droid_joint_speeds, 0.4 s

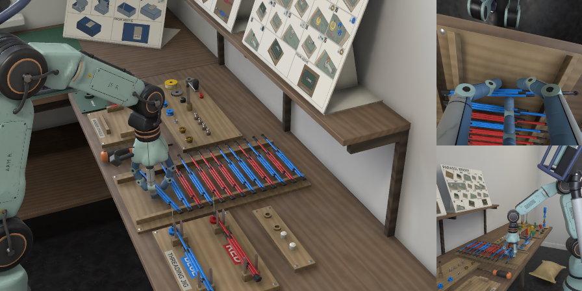R joints -22 -3 118 -7 51 -45, 363 130 22, 1 0 -100, 32 95 0, 32, tips 0 -24 147, 20 11 146, -21 12 147. Torso joints 25. Base. Camera 73 -1149 952, 29 80 -53, 93 -36 -4

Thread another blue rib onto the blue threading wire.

[0.00, 0.00, 0.00, 0.00, 0.00, 0.00, 0.87, 0.000, 0.021, 0.000, -0.015, -0.008, 0.000, 0.014, -0.009, 0.000, 0.000, 0.000, 0.000, 0.000]
